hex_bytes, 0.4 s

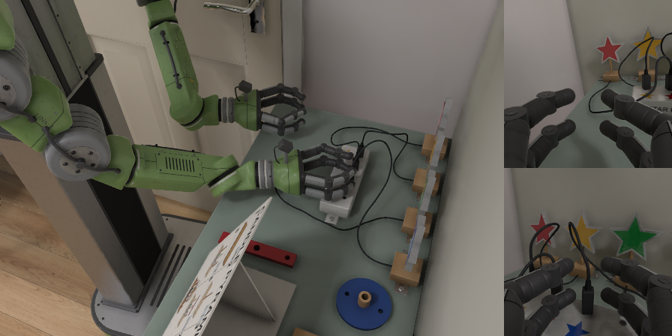R 141 705 606, 100 -1 -1, -1 -5 -100, 26, tips 18 -21 146, 18 21 146, -18 21 147, -18 -21 146. L 58 704 795, 100 6 0, -2 18 -98, 25, tips 19 20 146, 18 -21 146, -18 -21 147, -18 21 147. Base. Camera 782, -5 75 66, 100 7 0

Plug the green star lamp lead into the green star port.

8F17E266E63D69A9E5CB0800800800800800800800800800800800800800800800800800800CC7800800800800800800800800800800800800800800800
